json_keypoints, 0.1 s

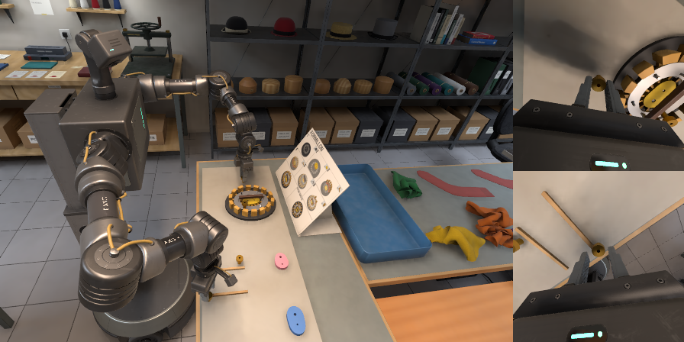R 333 -490 66, 0 0 -100, -48 -88 0, 35. L 536 53 63, 0 0 -100, 15 -99 0, 25. Base. Camera 328 -964 904, 20 77 -61, 98 -20 7
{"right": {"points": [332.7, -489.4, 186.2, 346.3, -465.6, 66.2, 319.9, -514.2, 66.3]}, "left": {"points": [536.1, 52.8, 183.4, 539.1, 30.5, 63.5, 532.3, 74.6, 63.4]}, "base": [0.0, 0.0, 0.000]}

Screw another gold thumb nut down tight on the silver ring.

{"right": {"points": [332.2, -489.5, 186.2, 345.8, -465.6, 66.2, 319.4, -514.2, 66.3]}, "left": {"points": [536.6, 49.8, 226.3, 540.5, 31.6, 106.3, 532.0, 67.5, 106.3]}, "base": [0.2, 0.0, 0.000]}
